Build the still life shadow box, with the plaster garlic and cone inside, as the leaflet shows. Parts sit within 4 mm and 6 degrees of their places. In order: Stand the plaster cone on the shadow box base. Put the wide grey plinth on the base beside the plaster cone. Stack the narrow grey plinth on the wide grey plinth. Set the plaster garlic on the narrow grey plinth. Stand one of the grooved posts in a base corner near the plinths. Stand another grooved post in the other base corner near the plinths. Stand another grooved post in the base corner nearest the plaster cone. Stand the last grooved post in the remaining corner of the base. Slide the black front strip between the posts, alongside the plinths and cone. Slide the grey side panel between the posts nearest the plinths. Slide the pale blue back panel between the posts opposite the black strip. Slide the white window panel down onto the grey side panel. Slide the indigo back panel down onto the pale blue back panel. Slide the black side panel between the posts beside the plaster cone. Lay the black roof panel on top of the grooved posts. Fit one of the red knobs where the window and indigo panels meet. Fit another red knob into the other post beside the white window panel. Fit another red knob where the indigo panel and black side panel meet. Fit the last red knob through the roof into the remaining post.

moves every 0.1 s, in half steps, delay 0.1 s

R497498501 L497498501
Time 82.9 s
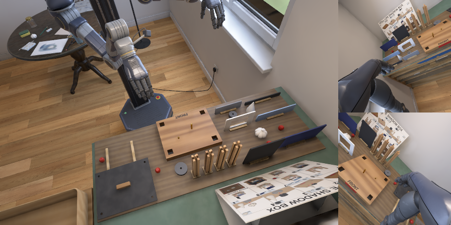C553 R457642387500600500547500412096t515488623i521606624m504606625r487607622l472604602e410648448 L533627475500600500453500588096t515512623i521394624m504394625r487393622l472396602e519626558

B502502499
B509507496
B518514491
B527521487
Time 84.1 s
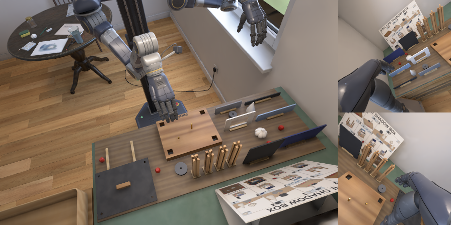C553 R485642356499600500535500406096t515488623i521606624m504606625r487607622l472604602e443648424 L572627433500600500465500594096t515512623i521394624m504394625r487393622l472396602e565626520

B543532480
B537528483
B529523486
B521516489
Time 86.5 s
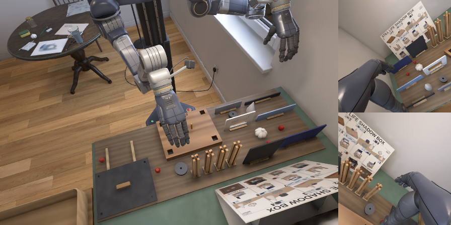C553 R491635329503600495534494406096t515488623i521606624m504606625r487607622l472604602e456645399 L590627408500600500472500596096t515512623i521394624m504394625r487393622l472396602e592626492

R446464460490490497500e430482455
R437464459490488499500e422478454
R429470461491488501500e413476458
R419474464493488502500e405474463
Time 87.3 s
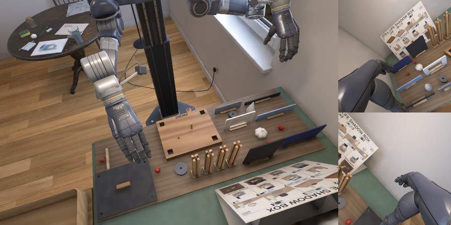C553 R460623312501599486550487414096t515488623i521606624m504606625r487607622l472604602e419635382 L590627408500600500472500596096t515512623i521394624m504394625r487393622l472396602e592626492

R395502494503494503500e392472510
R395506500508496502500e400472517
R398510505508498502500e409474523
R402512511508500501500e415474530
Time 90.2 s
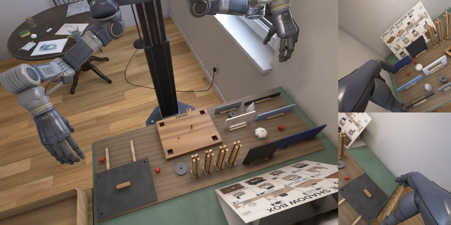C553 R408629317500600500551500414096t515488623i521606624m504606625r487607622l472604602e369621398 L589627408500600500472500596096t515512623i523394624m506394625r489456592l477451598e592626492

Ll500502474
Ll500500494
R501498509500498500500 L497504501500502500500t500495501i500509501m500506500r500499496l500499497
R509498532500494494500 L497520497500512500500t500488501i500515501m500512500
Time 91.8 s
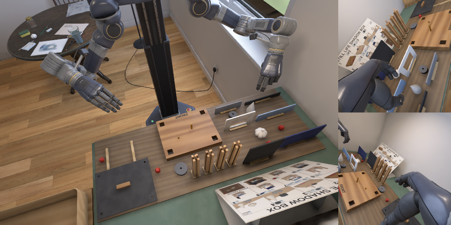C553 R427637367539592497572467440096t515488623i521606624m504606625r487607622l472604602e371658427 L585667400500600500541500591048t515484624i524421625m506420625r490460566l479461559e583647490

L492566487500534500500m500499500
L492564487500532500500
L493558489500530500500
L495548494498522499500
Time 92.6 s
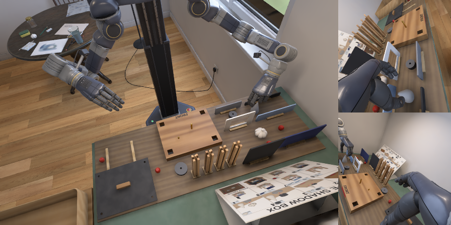C553 R427638368541591498573466440096t515488623i521606624m504606625r487607622l472604602e372660429 L583688395500600500570500572054t515487624i524419625m507419625r490460566l479461560e580652483

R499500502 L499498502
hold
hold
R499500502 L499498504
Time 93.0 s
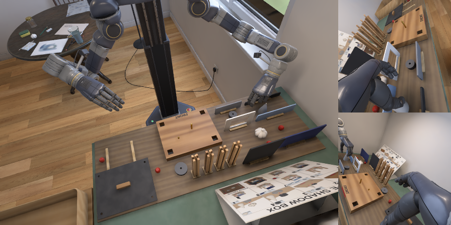C553 R427638368541591498573466440096t515488623i521606624m504606625r487607622l472604602e372660429 L583688395500600500570500572054t515487624i524419625m507419625r490460566l479461560e580652483

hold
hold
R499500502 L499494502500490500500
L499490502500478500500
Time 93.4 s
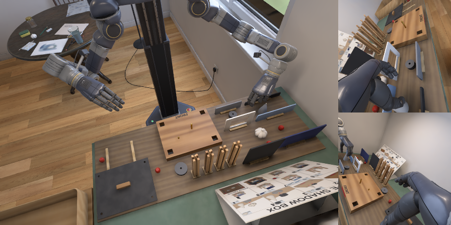C553 R427638368541591498573466440096t515488623i521606624m504606625r487607622l472604602e372660429 L583688396500600500569500572054t515487624i524419625m507419625r490460566l479461560e580652483

L501490503500470500500
L499488502500464500500
L499486502500462500500
L502486501498462499500
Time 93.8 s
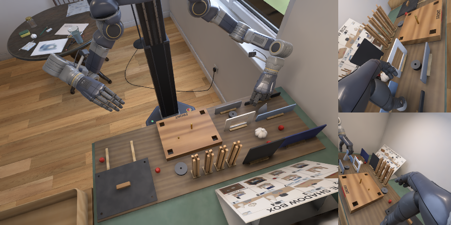C553 R427638368541591498573466440096t515488623i521606624m504606625r487607622l472604602e372660429 L583685396500600500550500587054t515487624i524419625m507419625r490460566l479461560e578654487

L504488501500462500500e491508516
L504488501500462500500e491506514
L504488499500462500500e491508510
L506490500500462500500
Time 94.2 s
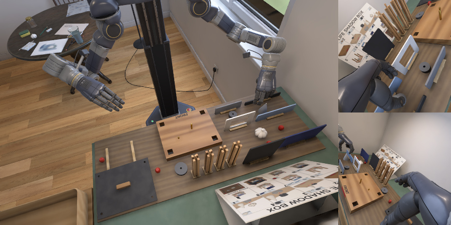C553 R427638368541591498573466440096t515488623i521606624m504606625r487607622l472604602e372660429 L584683395500600500523500597054t515487624i524419625m507419625r490460566l479461560e575657490

L506490500501464498500
L506490500501464498500
L508492501500462500500
L510494501500462500500
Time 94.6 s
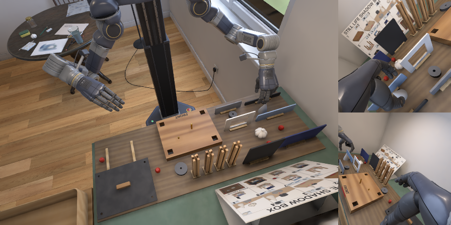C553 R427638368541591498573466440096t515488623i521606624m504606625r487607622l472604602e372660429 L586681395500600500494500600054t515487624i524419625m507419625r490460566l479461560e573659491

L511494499500462500500
L509494499500462500500
L509496499500462500500
L511496499500462500500e497504489
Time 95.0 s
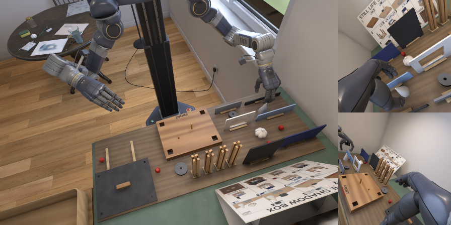C553 R427638368541591498573466440096t515488623i521606624m504606625r487607622l472604602e372660429 L588680395500600500466500594054t515487624i524419625m507419625r490460566l479461560e571661490

L511498499500462500500e500502487
L511498499501462498500e499502483
L511498499501462498500e498504479
L511500499500462500500e501502477
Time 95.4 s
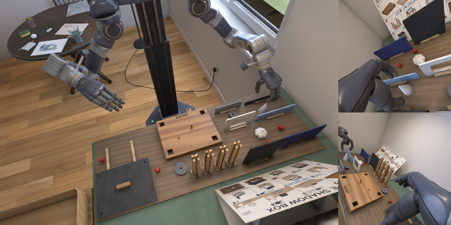C553 R427638368541591498573466440096t515488623i521606624m504606625r487607622l472604602e372660429 L591680394500600500440500580054t515487624i524419625m507419625r490460566l479461560e570662487

L511502499500462500500
L513500500500462500500
L511502499500464500500
L511504499501464498500
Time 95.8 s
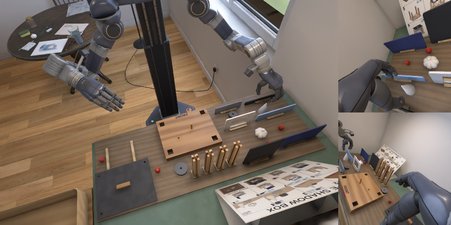C553 R427638368541591498573466440096t515488623i521606624m504606625r487607622l472604602e372660429 L593680393499600500419500559054t515487624i524419625m507419625r490460566l479461560e570663481

L508504501501462498500
L508506501500462500500
L508508501500462500500e503494470
L506508500500462500500e505492470
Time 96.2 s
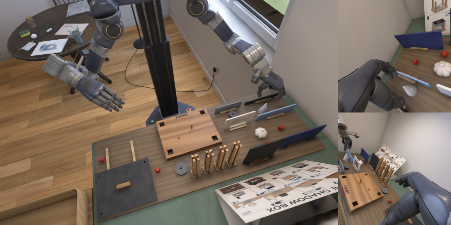C553 R427638368541591498573466440096t515488623i521606624m504606625r487607622l472604602e372660429 L595681393500600500406500534054t515487624i524419625m507419625r490460566l479461560e569663475

L506508502500462500500
L504510501500462500500
L504510501500462500500
L502510501500462500500
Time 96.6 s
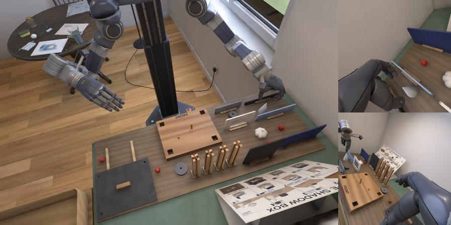C553 R427638368541591498573466440096t515488623i521606624m504606625r487607622l472604602e372660429 L596684393500600499400500505054t515487624i524419625m507419625r490460566l479461560e569662469

L501510503500464500500
L501510503501466498500
L499512502503474499500
L499512502502482501500
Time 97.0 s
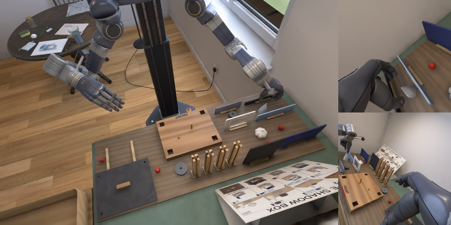C553 R427638368541591498573466440096t515488623i521606624m504606625r487607622l472604602e372660429 L597686393501600500402500478054t515487624i524419625m507419625r490460566l479461560e568661462

hold
hold
hold
L499526502e498504508
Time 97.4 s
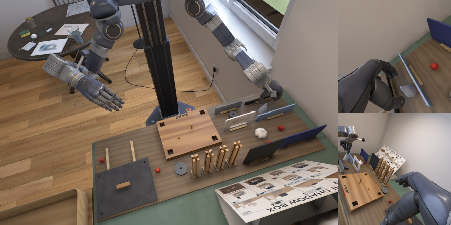C553 R427638368541591498573466440096t515488623i521606624m504606625r487607622l472604602e372660429 L597687393500600500404500473054t515487624i524419625m507419625r490460566l479461560e567661460

L499556502e489514513
L501574504e481520515
L501578504498498499500e479520514
L499568504
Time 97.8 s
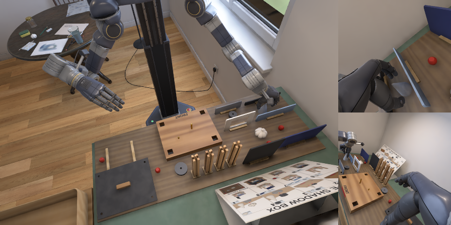C553 R427638368541591498573466440096t515488623i521606624m504606625r487607622l472604602e372660429 L597700393500600500404500473054t515487624i524419625m507419625r490460566l479461560e565664462

L499550504
L499524502
hold
L499500502
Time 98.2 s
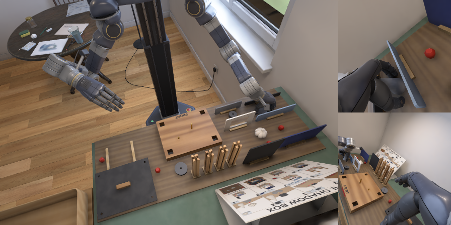C553 R427638368541591498573466440096t515488623i521606624m504606625r487607622l472604602e372660429 L597709393500600500404500472054t515487624i524419625m506419625r490460566l479461560e562666464

L499500502
Lt500495500i500504500m500504500
Lt500488500i500512500m500512500
Lt500488500i500512500
Lt500489500i500511500m500512500
Lt500496500i499500500m500505500
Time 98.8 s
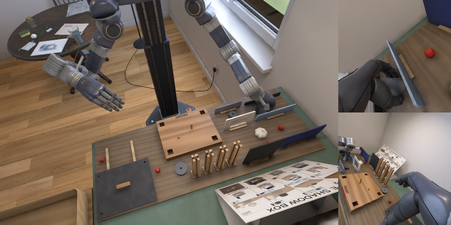C553 R427638368541591498573466440096t515488623i521606624m504606625r487607622l472604602e372660429 L597709393500600500404500472037t515480625i524428626m506428625r490460566l479461560e562666464

Lt500496499i500502499m500501499l500500499
Lt501488497i499505498m500504498r500500497l500500498
Lt501481495i499510498m499507497l501500497
Lt502479495m499508497r500500497
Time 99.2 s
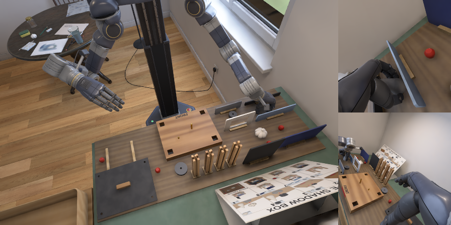C553 R427638368541591498573466440096t515488623i521606624m504606625r487607622l472604602e372660429 L597709393500600500404500472034t515479624i524430625m507430625r490460565l478461559e562666464

L501496503i499511498m500510497r500500497l501499497
L499488502500502500500t502480495m500510497r500500497
L499464502500506500500r500500497l500500498
L494440500500510500500r500500497l500500498
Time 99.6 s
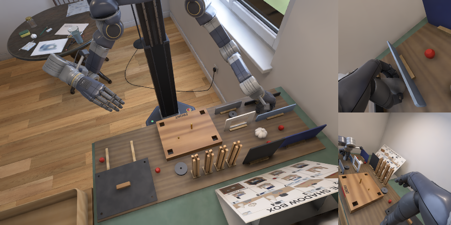C553 R427638368541591498573466440096t515488623i521606624m504606625r487607622l472604602e372660429 L597707393500600500404500473033t515478624i524431625m506431625r490460561l479460555e562666464

L479420493500518500500e520484496
L460412487500524500500r500499497l500499498e522482490
L438420483500528500500e512484481
L422434475500530500500e504488474
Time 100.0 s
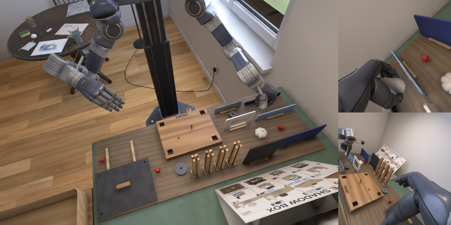C553 R427638368541591498573466440096t515488623i521606624m504606625r487607622l472604602e372660429 L590690391500600499401500488033t515478624i524431625m506431625r490459558l479459553e565664463

L410450472500530500500i498511497r499499499l500499498e498488466
L403462469500530500500e494490460
L399472468499530502500e493486456
L400476466499530502500r500499499e520458452
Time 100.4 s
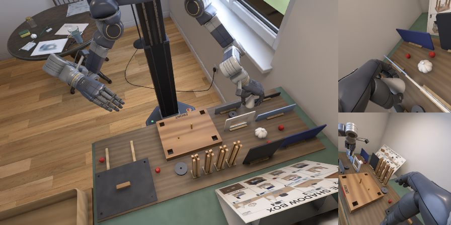C553 R427639368541591498573466440096t515488623i521606624m504606625r487607622l472604602e372660429 L570680384500600499401501511033t515478624i524431625m506431625r490458557l478458551e565661457

L399482468500528500500e525444447
L401488469500528500500e504458442
L399490468501528503500e480476443
L397488467501530503500e468484444
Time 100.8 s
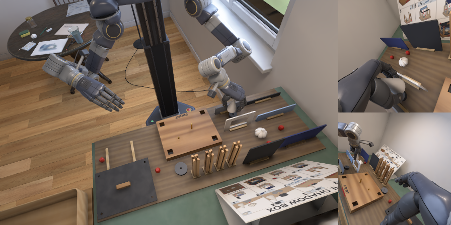C553 R427639368541591498573466440096t515488623i521606624m504606625r487607622l472604602e372660429 L548677376501600500405501533033t515478624i524431625m506431625r490458556l478458551e568653445

L397488467499530502500e463484446
L399490468500530500500e458484447
L399492468498528499500e456484448
L399496468497528501500e452484451
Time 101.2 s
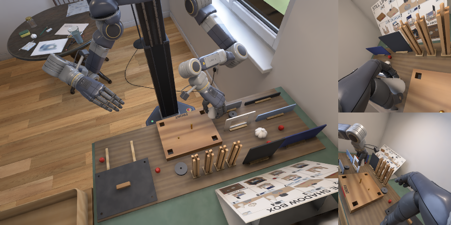C553 R427639368541591498573466440096t515488623i521606624m504606625r487607622l472604602e372660430 L525674369501600500415500553033t515478624i524431625m506431625r490458556l478458551e559649433

L399502468499530502500e449484456
L401510469499530502500e447486462
L403524469499530502500e448492471
L410540473500530500500e450498478
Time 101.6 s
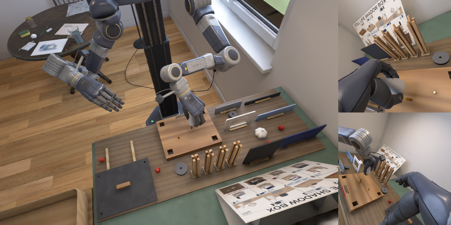C553 R427639368541591498573466440096t515488623i521606624m504606625r487607622l472604602e372660429 L502676361500600500429500570032t515478624i524431625m506431625r490458556l478458551e548645423

L429560480498528499500e464510493
L449574484497526501500e477520505
L473572493499520502500e492522512
L492556499499514502500
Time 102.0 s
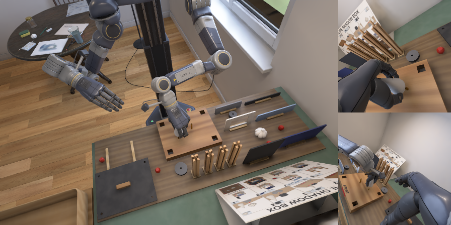C553 R427639368541591498573466440096t515488623i521606624m504606625r487607622l472604602e372660429 L487690356500600500445500583032t515478624i524431625m506431625r490458556l478458551e539647421

L501530503
L503508503
hold
hold
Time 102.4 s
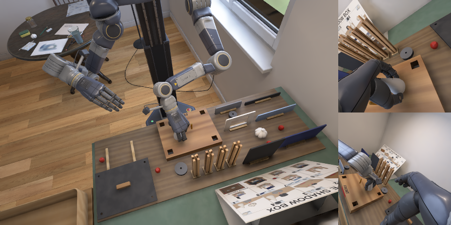C553 R427638368541591498573466440096t515488623i521606624m504606625r487607622l472604602e372660429 L487696356500600500448500586032t515478624i524431625m506431625r490458556l478458551e539650423

hold
L501498503500502500500
L503500503498502499500
L506504502496500499500
L504508501
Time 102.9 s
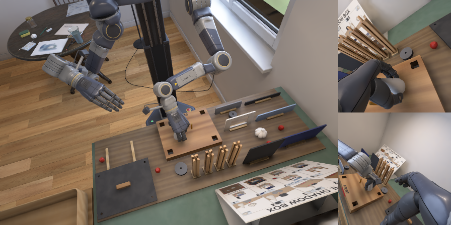C553 R427639368541591498573466440096t515488623i521606624m504606625r487607622l472604602e372660429 L487696356500600500449500586032t515478624i524431625m506431625r490458556l478458551e540650423

L502508501
L501510503
L501510503
L501508503
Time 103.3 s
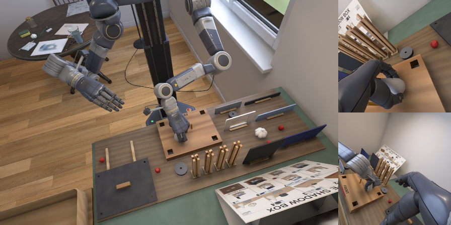C553 R427639368541591498573466440096t515488623i521606624m504606625r487607622l472604602e372660429 L487698356501600499449502586032t515478624i524431625m506431625r490458556l478458551e540651423

L501508503
L501506503
L501502503
hold
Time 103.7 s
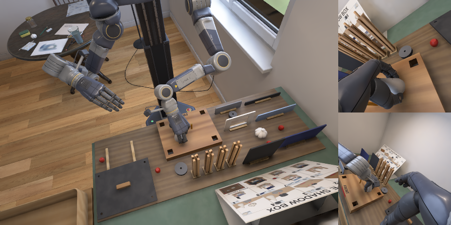C553 R427638368541591498573466440096t515488623i521606624m504606625r487607622l472604602e372660429 L487700356500600499449501586032t515478624i524431625m506431625r490458556l478458551e539651424

hold
Lt501490498i499506499m500505499
L501500503498500499500t500499500i500501500m500501500
Lt500502500i500498500m500499500
L501494503t500503500i500497500m500497500
L501472504t500503500i500496500m500496500
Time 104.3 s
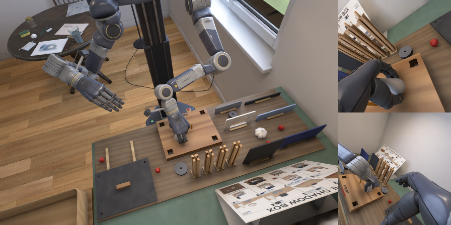C553 R427639368541591498573466440096t515488623i521606624m504606625r487607622l472604602e372660429 L487700356500600498449502586035t515480624i524430626m506430625r490458556l478458551e540651424

L501446503t500507500i500491500m500491500r500501502l500501501
L501428503t500514500i500484500m500484500r500503503l501503503e506470481
L501418503500502500500t500514500i500484500m500484500r500501506l500501504e507464477
L503416499501508498500r500501504l500501503e509464480
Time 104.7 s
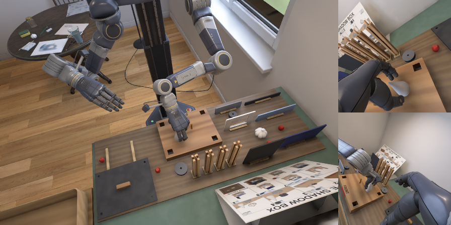C553 R427638368541591498573466440096t515488623i521606624m504606625r487607622l472604602e372660429 L487690356501600498449502586052t515487624i524420626m506421626r490459558l478459552e540648422

L502424492501516498500r500500503l500499504e508464482
L501452469501526496500r500500502l501501504
L500486446503532497500r500500502l501501504
L501520437503534497500r500500502
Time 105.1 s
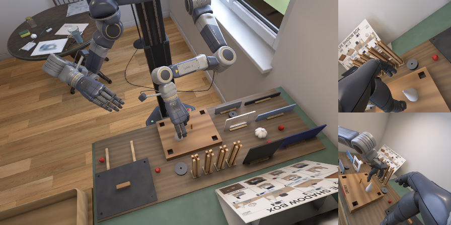C553 R427638368541591498573466440096t515488623i521606624m504606625r487607622l472604602e372660430 L488675353502600498460503591072t514497624i524410626m506410625r490460562l478460557e542640418

L502542440501536496500r500500502
L503554444499536496500r500500502
L502556446499534496500
L502558446499534496500
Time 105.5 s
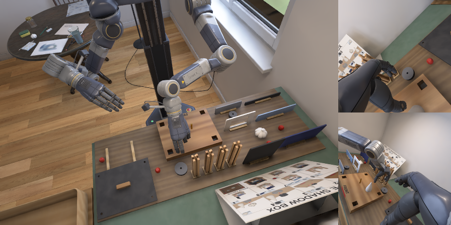C553 R427639368541591498573466440096t515488623i521606624m504606625r487607622l472604602e372660430 L488682339505600499485501599072t514497624i524410626m506410625r490460565l479461559e542639417

L502558448499536496500e480496491
L501556450499534496500e474494490
L502554454499532496500e464496489
L501548469499524497500
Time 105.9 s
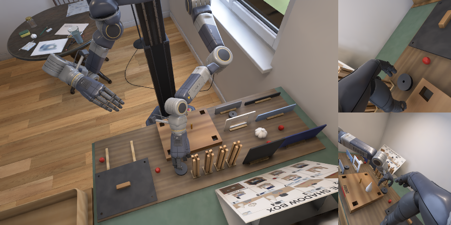C553 R427639368541591498573466440096t515488623i521606624m504606625r487607622l472604602e372660429 L488695327509600499511500599072t514497624i524410626m506410625r490460566l479461559e537638415

L504536482498516499500
L502522494
L502508501
hold
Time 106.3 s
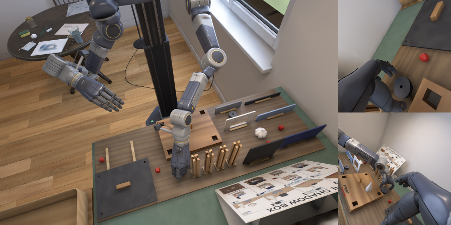C553 R427639368541591498573466440096t515488623i521606624m504606625r487607622l472604602e372660429 L488703321510599498524500597072t514497624i524410626m506410625r490460566l479461559e531639414

L503498503500502500500
hold
L501498503
hold
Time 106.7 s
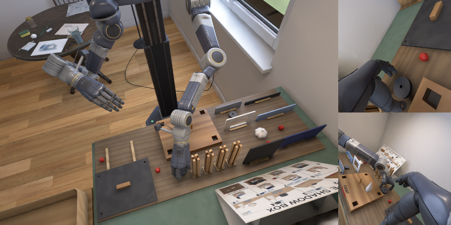C553 R427639368541591498573466440096t515488623i521606624m504606625r487607622l472604602e372660429 L488703321510599497525500597072t514497624i524410626m506410625r490460566l479461559e531639414

L501502504
L501510504
L501524503
L501534503
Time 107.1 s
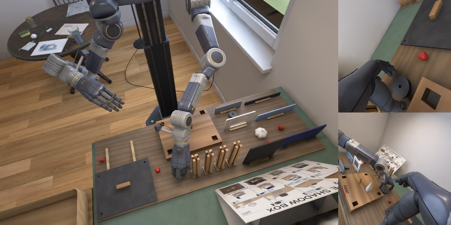C553 R427639368541591498573466440096t515488623i521606624m504606625r487607622l472604602e372660429 L488705321510599497525500597072t514497624i524410626m506410625r490460566l479461559e531639414

L501524504
hold
hold
Lt501491500i500507500m500508500
Lt501488500i500511500m500512500
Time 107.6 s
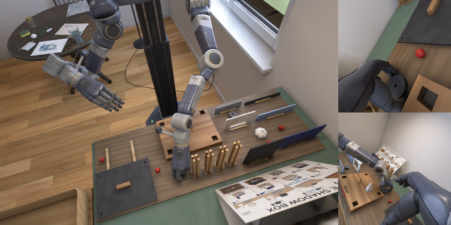C553 R427638368541591498573466440096t515488623i521606624m504606625r487607622l472604602e372660429 L488709321510599497525500597072t514497624i524410626m506410625r490460566l479461559e529641415

Lt500488500m500512500
Lt500491500i500511500m500505500
Lt500498500i500500499
Lt500491499i500502499m500506498r500499498l500499498
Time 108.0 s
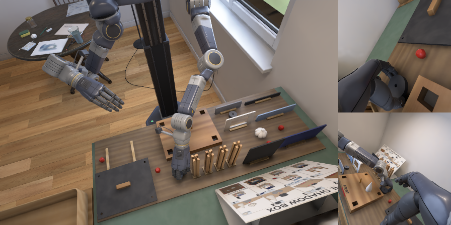C553 R427639368541591498573466440096t515488623i521606624m504606625r487607622l472604602e372660429 L488709321510599497525500597054t515487624i524418626m506419626r490460566l479461559e529641415

Lt501483497i499505499m500510497r500500497l501500497
Lt501481497i499507500m500511497
L501498503t501480497i499510500m500514497r500500497l501500497
L501494503t500481497m500515497r500500497
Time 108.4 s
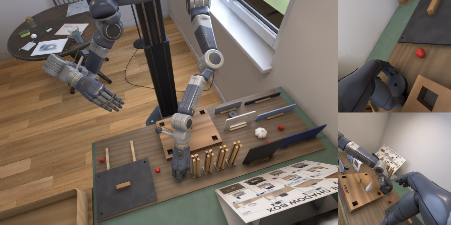C553 R427639368541591498573466440096t515488623i521606624m504606625r487607622l472604602e372660429 L488709321510599497525500597052t516485624i524418625m506419625r490460563l479461557e529641415

L498478508500498500500l500500498
L489454513r500500497l500500498
L476438524500496500500
L458430541500492500500t500479496m500513497r500499497l500499498e516482495
